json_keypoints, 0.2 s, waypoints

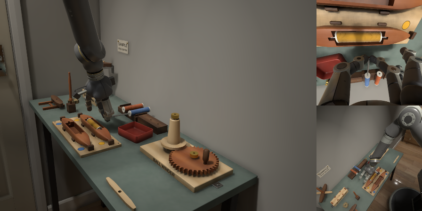R 593 -118 55, 30 4 -95, 43 88 17, 0, tips 0 -14 176, 30 94 176, 0 10 178, -30 95 176. Camera -192 -753 454, 84 43 -34, 46 -89 3
{"arm": {"points": [557.6, -122.7, 169.2, 589.1, -126.5, 53.1, 597.8, -108.6, 56.6], "thumb": [0.0, -14.0, 175.7], "index": [30.3, 93.9, 176.2], "middle": [0.0, 9.5, 177.9], "ring": [-30.3, 94.8, 176.1]}}

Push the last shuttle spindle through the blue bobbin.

{"arm": {"points": [588.5, -140.0, 169.0, 620.2, -143.8, 52.9, 628.8, -126.1, 56.4], "thumb": [0.0, -3.0, 171.1], "middle": [0.0, -7.4, 170.4]}}
